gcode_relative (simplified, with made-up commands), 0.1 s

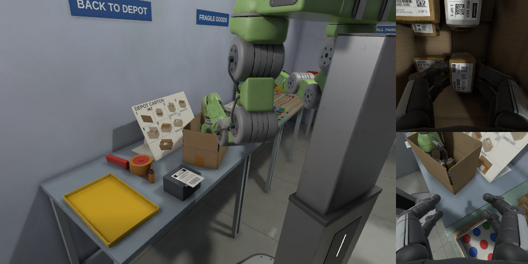R 579 -260 225, 6 71 -70, 100 -9 0, 80, tips 19 -48 147, 18 48 147, -18 48 147, -18 -48 146. L 472 58 65, 1 0 -100, -76 -65 -1, 41, tips 18 28 146, 18 -29 146, -18 -29 146, -18 28 146. Base. Camera -355 609 614, 79 -46 -41, -49 -87 3

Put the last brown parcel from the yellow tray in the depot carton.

T1 G91 G1 X0.0 Y0.0 Z0.0 A0.0 B0.0 C0.0 S79.9
T2 G91 G1 X-0.1 Y-0.2 Z1.5 A0.0 B0.0 C0.0 S42.6
T2 M100 (index) 0.0 -0.9 0.0
T2 M100 (middle) 0.0 -0.9 -0.1
